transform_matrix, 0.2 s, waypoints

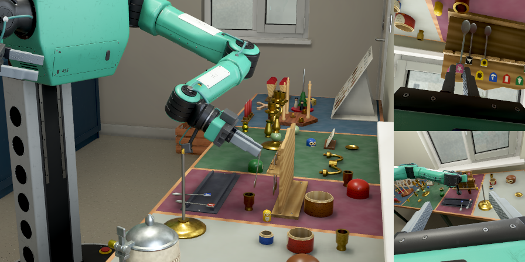R 369 -327 364, 62 76 -23, 75 -65 -12, 110. L 694 48 152, 79 37 -49, -42 91 2, 15. Camera 1446 -1033 566, -63 73 -27, 76 65 -1
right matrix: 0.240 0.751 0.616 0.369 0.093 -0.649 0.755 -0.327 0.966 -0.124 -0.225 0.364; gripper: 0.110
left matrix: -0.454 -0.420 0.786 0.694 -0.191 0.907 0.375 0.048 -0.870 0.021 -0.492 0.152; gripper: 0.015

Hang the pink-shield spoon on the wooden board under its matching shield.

right matrix: 0.240 0.751 0.615 0.369 0.094 -0.648 0.756 -0.327 0.966 -0.123 -0.226 0.364
left matrix: -0.369 -0.421 0.829 0.707 -0.167 0.907 0.387 0.040 -0.915 0.004 -0.404 0.143; gripper: 0.010
